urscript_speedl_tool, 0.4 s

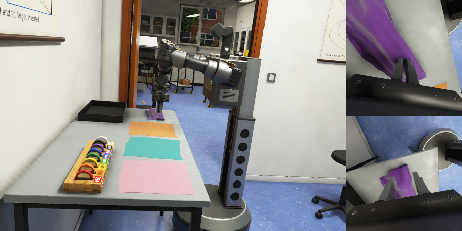R -60 382 1930, 0 100 -1, 100 0 4, 44. L -54 426 1768, 0 100 0, 80 0 -60, 9. Base. Camera 464, 2 25 97, 100 -9 0

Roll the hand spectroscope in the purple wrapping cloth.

speedl(in_tool([0.000, 0.000, 0.000, 0.00, 0.00, 0.00]), a=5) # right
rq_move(153) # right
speedl(in_tool([0.015, 0.016, 0.000, 0.00, 0.00, 0.00]), a=5) # left
rq_move(234) # left
set_base([0.000, 0.000, 0.000])
